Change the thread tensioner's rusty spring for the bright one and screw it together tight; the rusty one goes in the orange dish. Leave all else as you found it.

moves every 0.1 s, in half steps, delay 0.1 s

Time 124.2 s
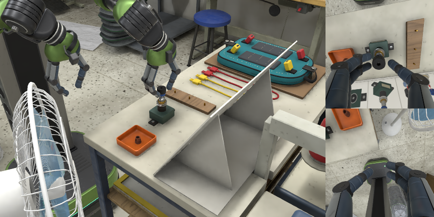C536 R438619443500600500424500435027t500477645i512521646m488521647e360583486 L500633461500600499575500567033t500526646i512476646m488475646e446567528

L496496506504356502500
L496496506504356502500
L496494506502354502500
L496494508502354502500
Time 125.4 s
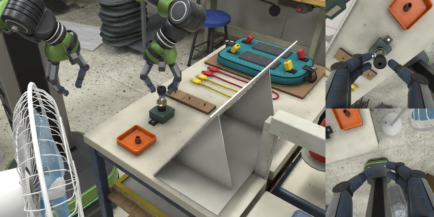C536 R438619443500600500424500435027t500477645i512521646m488521647e360583486 L500632461501600501400501493033t500526646i512476646m488475646e463557526

L494496500496354502500
L496496500496356500500
L496498500496356500500
L498498500496356500500
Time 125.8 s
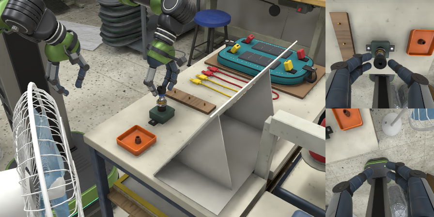C536 R438619443500600500424500435027t500477645i512521646m488521647e360583486 L499632461500600501430501428033t500526646i512476646m488475646e455570539

L498498500496356498500
L500498498496356498500t500498500m500501501
L500496496496384498500t500489500i500509501m500510501
L500496496496420496500t500489500i500511501m500512500
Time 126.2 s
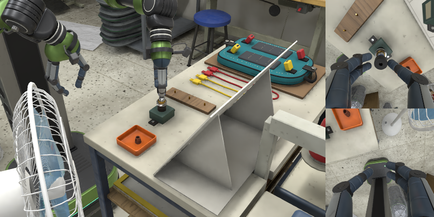C536 R438619443500600500424500435027t500477645i512521646m488521647e360583486 L499633462499600501515501401031t500525646i512476646m488476647e445577547

L500496498498458496500t500499499i500510500m500507499
hold
Lt500491497i500504498m500506498
Lt500481494i500509496m500512496
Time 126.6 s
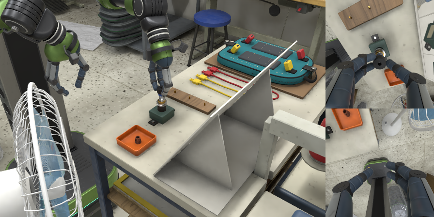C536 R438619443500600500424500435027t500477645i512521646m488521647e360583486 L499632461500600500540500408021t500521645i512484647m488483647e442578548

Lt500478492i500512495m500515495
Li500513494m500515494
L498498504500514500500t500480491i500515494m500517493
L498498504500552500500t500479491
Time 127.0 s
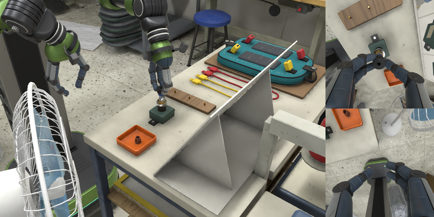C536 R438619443500600500424500435027t500477645i512521646m488521647e360583486 L500632461501600500540500408016t500517645i512484647m488484647e442578548

L496500504500594500500i500516494m500518493
L496500504500626500500t500476489i500517493m500519492
L496500504500640502500t500475488i500519492m500520492
L496498504498646502500
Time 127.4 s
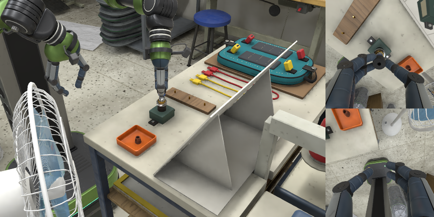C536 R438619443500600500424500435027t500477645i512521646m488521647e360583486 L499632461501600501500501400016t500518645i512484646m488484647e445577546

L498498504498648502500
L498498506498648504500
L498498506500648504500
L498498506500648504500
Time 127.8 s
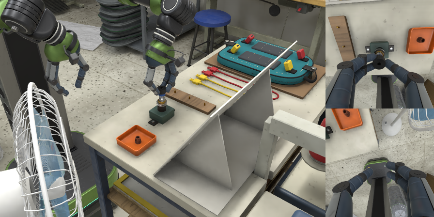C536 R438619443500600500424500435027t500477645i512521646m488521647e360583486 L499633461501600500419501441016t500517645i512484646m488484647e455569538

L498498506502648502500
L498498506502646502500
L498498506502646502500
L500498506502646502500
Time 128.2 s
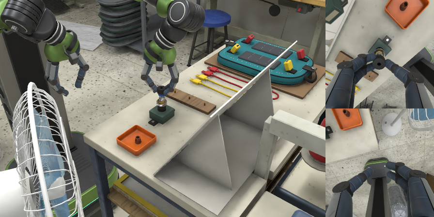C536 R438619443500600500424500435027t500477645i512521646m488521647e360583486 L499633461501600500401501510016t500517645i512484646m488484647e463557525

L500498506502648502500
L500498506502648500500
L500498506502648500500
L500498506504648500500
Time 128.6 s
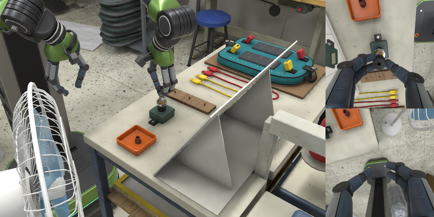C536 R438619443500600500424500435027t500477645i512521646m488521647e360583486 L499633461500600499449501586016t500517645i512484646m488485646e464545514

L500500506504646498500
L500500504502640498500
L500498504502632498500
L500498504502620498500
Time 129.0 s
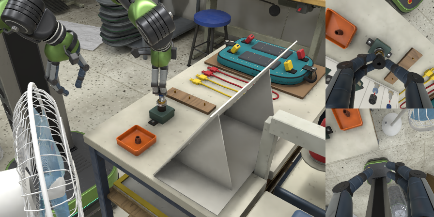C536 R438619443500600500424500435027t500477645i512521646m488521647e360583486 L500633461500600499527501596016t500517645i512483647m488485646e455554517

L500498504502608498500i500521491
L496500506502592498500
L494498506502574498500i500524489m500514493
L492498508502548498500
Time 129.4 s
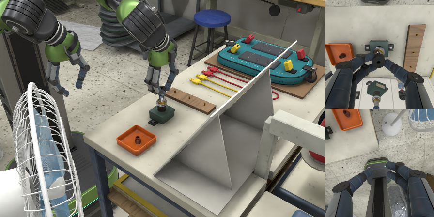C536 R438619443500600500424500435027t500477645i512521646m488521647e360583486 L501633461500600500576500565013t500516644i512481647m488490645e448564525

Lt500478490i500527489m500510495
hold
L492498512
hold
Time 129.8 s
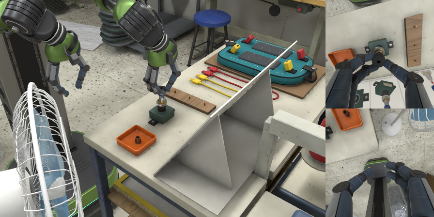C536 R438619443500600500424500435027t500477645i512521646m488521647e359583486 L501633460501600500584499554012t500515644i512480647m488492645e446567528

Lt500479490i500526489m500508496
Lt500490496i500513496m500504498
Lt500501500i500500501m500499500
Lt500502500i500499500m500498500
Lt500502500i500498500m500497500
Lt500503500i500497499m500496500
Lt500509500i500492499m500485500
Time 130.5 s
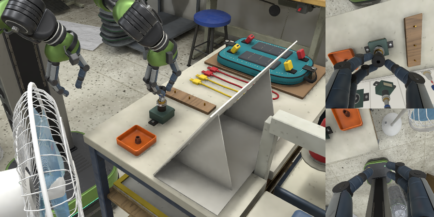C536 R438619443500600500424500435027t500477645i512521646m488521647e359583486 L501632460501600500585499553017t500518645i512477648m488490645e446567528

Lt500511500i500491499m500479500
Lt500508501i500495500m500476501
Lt500505501i500499500m500486501
Li500501500m500498501
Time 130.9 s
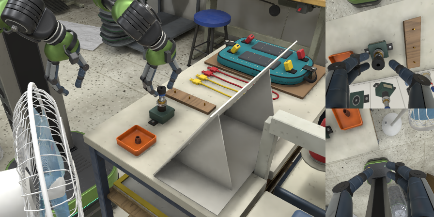C536 R438619444500600500424500435027t500477645i512521646m488521647e359583486 L500632462501600501585499553042t500528645i512470647m488469646e445568529

L502494498m500504501
L502482500
L500460502
L498438504
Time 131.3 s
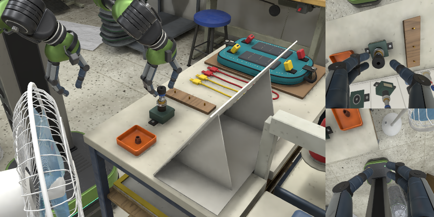C536 R438619443500600500424500435027t500477645i512521646m488521647e360583486 L500631461501600501585499553042t500530646i512470647m488470647e445568529

L499420518
L505412536
L512420554
L516436567
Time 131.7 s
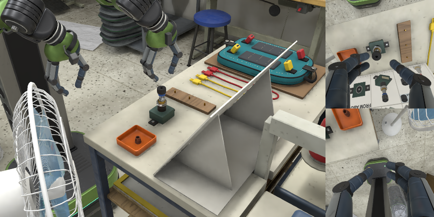C536 R438619443500600500424500435027t500477645i512521646m488521647e360583486 L500618465501600500585499553042t500530646i512470647m488471647e445569531

L516454565
L512468554
L507480536
hold
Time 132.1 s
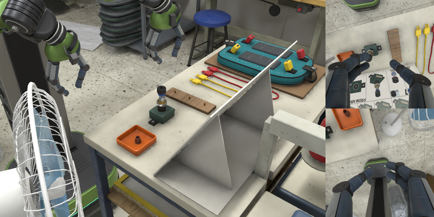C536 R438619443500600500424500435027t500477645i512521646m488521647e360583486 L503611474501600500585499553042t500530646i512470647m488471647e444573537

hold
hold
hold
hold
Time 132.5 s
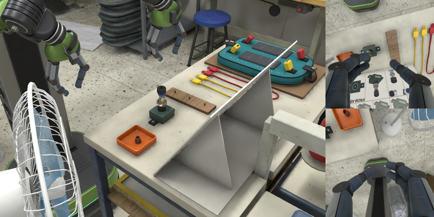C536 R438619443500600500424500435027t500477645i512521646m488521647e360583486 L503610476501600501585499553042t500530646i512470647m488471647e444573538

hold
L500500502
hold
hold
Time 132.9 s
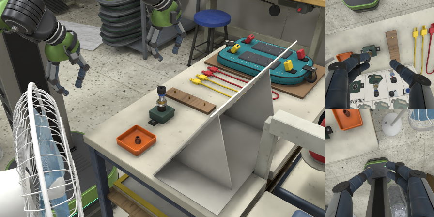C536 R438619443500600500424500435027t500477645i512521646m488521647e360583486 L503610476501600501585499553042t500530646i512470647m488471647e444573538

hold
hold
hold
hold
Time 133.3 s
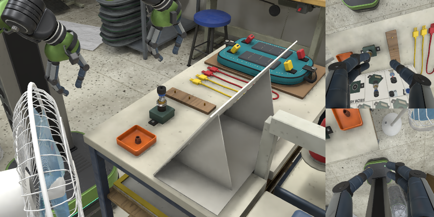C536 R438619443500600500424500435027t500477645i512521646m488521647e360583486 L503610476501600501585499553042t500530646i512470647m488471647e444573538

done
